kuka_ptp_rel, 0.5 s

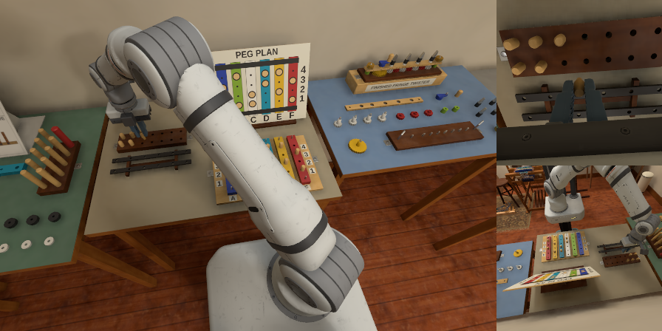R joints -38 47 77 0 56 38, 573 398 75, 1 1 -100, 0 -100 -1, 13. Torso joints 468. Base. Camera -7 139 675, 55 -9 -83, -16 -99 0

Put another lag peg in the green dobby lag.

PTP_REL {A1 4.31, A2 -13.20, A3 23.98, A4 0.06, A5 -10.78, A6 -4.37}
GRIP(0.0)
